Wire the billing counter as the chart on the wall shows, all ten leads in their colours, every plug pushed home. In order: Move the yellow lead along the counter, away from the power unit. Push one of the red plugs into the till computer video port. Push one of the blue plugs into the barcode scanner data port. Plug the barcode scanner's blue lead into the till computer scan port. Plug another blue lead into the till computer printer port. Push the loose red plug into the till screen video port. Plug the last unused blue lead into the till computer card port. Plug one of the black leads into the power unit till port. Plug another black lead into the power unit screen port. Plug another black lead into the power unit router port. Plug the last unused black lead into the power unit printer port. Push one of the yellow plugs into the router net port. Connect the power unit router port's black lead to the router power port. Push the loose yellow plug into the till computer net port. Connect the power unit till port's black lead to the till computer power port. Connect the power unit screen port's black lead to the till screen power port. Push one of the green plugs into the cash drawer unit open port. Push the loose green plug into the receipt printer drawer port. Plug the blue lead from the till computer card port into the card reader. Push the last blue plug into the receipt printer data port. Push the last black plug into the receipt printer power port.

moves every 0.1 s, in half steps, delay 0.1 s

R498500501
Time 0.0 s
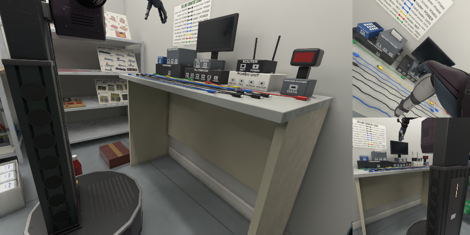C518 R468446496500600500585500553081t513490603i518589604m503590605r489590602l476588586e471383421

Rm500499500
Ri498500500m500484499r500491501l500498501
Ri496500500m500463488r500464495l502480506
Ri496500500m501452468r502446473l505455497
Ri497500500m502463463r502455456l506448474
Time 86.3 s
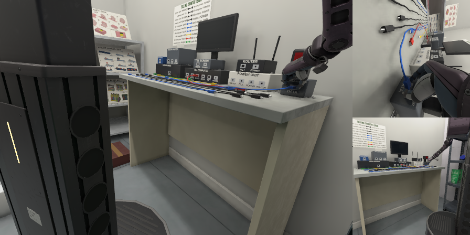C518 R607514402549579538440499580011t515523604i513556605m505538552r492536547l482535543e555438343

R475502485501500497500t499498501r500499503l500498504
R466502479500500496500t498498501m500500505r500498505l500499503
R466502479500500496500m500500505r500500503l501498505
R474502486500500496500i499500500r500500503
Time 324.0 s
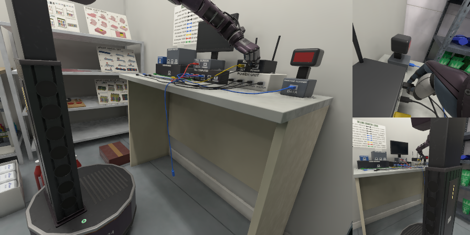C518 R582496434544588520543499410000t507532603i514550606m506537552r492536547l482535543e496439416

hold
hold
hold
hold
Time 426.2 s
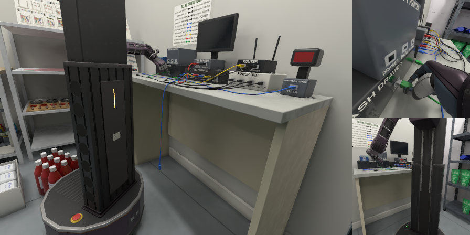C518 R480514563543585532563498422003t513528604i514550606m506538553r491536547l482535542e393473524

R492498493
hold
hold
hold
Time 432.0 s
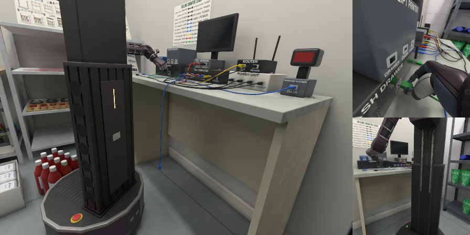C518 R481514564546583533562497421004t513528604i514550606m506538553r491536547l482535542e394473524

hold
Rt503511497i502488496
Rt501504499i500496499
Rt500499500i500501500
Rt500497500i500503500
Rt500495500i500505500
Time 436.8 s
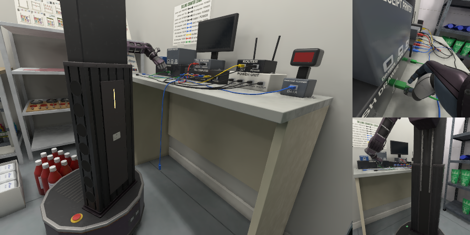C518 R478510561544585530556501417011t512523604i513556605m505536560r492534554l482534547e390472526

R499472423499490498500i500502500l500500501
R518486412t500501500l500500501
R536498408t500501500i500499500l500500501
R553504411500500500500l500499502
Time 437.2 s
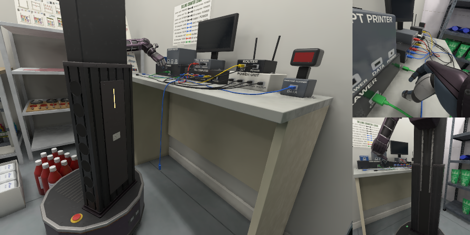C518 R481507545543585532559500420014t513521605i513558605m505536562r492534555l482533548e388476517

R565516426l500500501
R571530440l500500501
R566536456e567512460
R548530471e557510460
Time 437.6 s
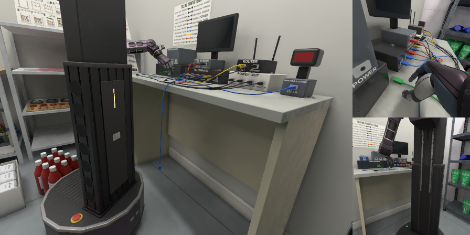C518 R493511534542585532559500420014t513521605i513558605m505536562r492534555l482533549e395478512

R527518483e536506474
R512508492
hold
hold
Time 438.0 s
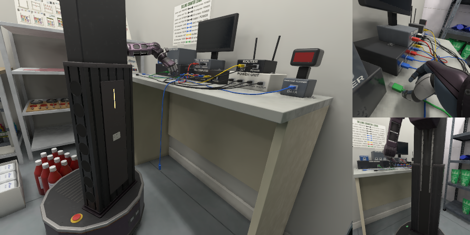C518 R498514531543585532559500420014t513521605i513558605m505536562r492534555l482533550e403480507

hold
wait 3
R504504505
R511510510e522498496
R518518516e535498490
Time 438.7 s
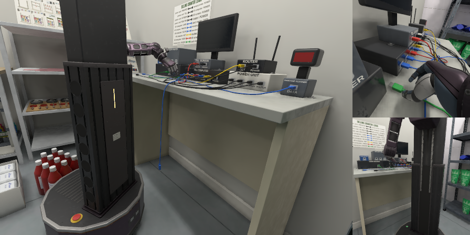C518 R499515531543585532559500419014t513521605i513558605m505536562r492534555l482533550e404480507

R519524518e536496492
R514522511
R505516506
hold
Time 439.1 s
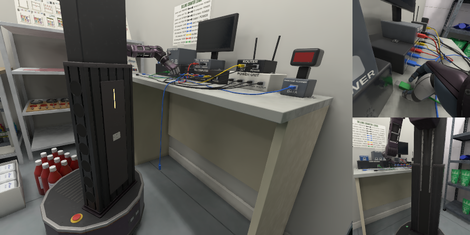C518 R503520534543585531559500419014t513521605i513558605m505536562r492534555l482533550e410479506

R497502499
hold
hold
hold
Rt500506500i500495500
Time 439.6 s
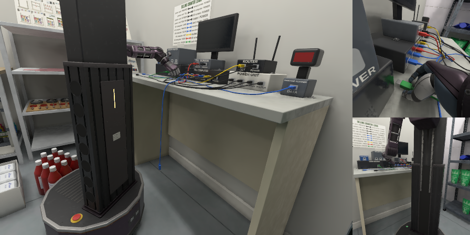C518 R503520535543585532559500419014t513521605i513558605m505536562r492534555l482533550e410479506

hold
Rt500506500i500494500
Rt500506500i501494500
Rt500506500i501494500
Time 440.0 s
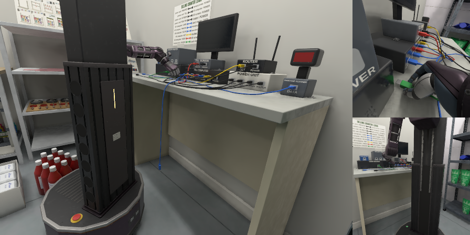C518 R503520535543585532559500419006t513526605i513553606m505536562r492534555l482533550e410479506

Rt500503499i500497499
Rt500508497i501493497m500500499
Rt501512495i502488495m500500497r500500497l501500498
Ri502489496
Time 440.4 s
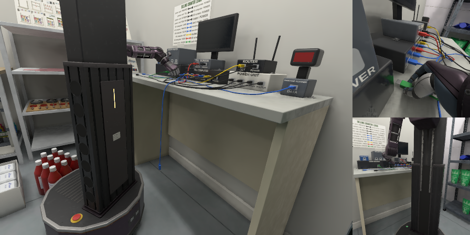C518 R503520535543585532559500419004t513527605i513551605m505536562r492534555l482533550e410479506

Rt500509497i501492497m500500497
R495496498t500507498i500494498m500500497r500500498l500500498
R490496493r500500498
R484488490m500500497r500500498l500500498
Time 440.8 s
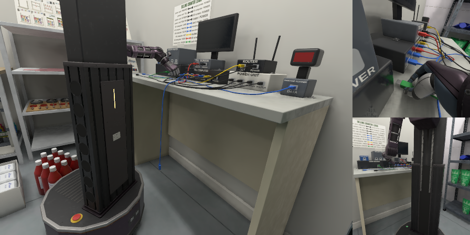C518 R502520534543585532559500419003t513528604i513551605m505536558r492534552l482533547e410479506

R483476488i501493498r500500498
R481462493
R477448502
R464438517m500501499r499501499l500501499
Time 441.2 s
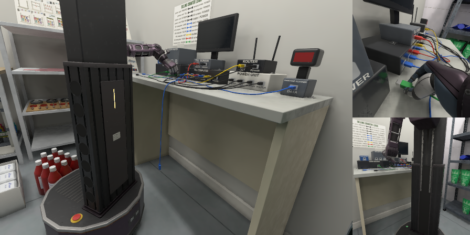C518 R499515533543585532559500420003t513528604i513551605m505536555r492534550l482533545e407480505

R449432533t501507498i501492498e454492539
R437434549t501509497i501491497m500501499l500501499e441484563
R434438562t502510497i502489497m500500499r500501499l500501499e432470587
R436444572t501512496i502488496e429456597
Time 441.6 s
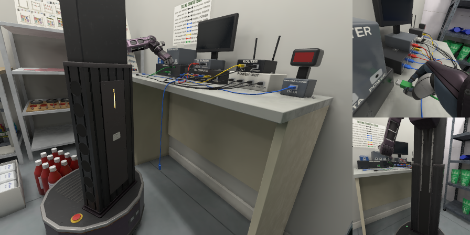C518 R489502540543585532559500420004t513528604i513551605m505538554r491535549l482534544e398478511

R435446574t501513496i502486495m500500499r500501498l500501499e429444595
R437454573t501515495i502485494e437446578
R436464572t502515495r500501499l500500499e447454556
R454480566m500500499e460456547
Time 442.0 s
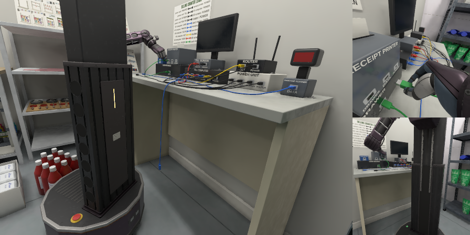C518 R475492556543585532559500419003t513528604i513550605m505538553r491536547l481535543e382467531

R478496552t502510497i502490497e485466538
R500508538t501509498i501492498e506480526
R510510522t501507498i501494498
R511506508m500500501r500500501l501500501
